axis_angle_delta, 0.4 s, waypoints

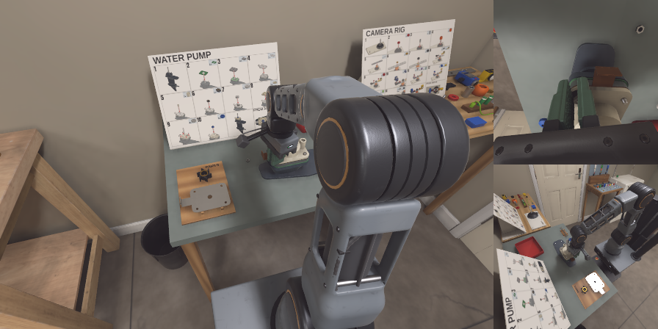R 440 -46 97, 0 0 -100, 97 26 0, 9. Base. Head -14 49. Camera 16 147 590, 64 -16 -75, -25 -97 0

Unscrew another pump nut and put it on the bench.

position: -1.0 -1.0 0.1; rotation: 0.00 0.00 1.00 56.4; gripper: 0.0
